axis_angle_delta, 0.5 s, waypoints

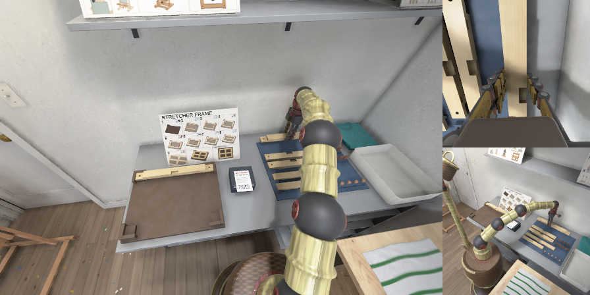R 810 -225 877, 0 0 -100, 99 13 0, 39. Base. Camera 60 188 1614, 66 0 -75, -1 -100 0

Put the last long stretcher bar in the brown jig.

position: -6.0 7.7 8.3; rotation: -0.38 0.90 0.19 0.2; gripper: 3.0
base: 0.0 0.0 0.0
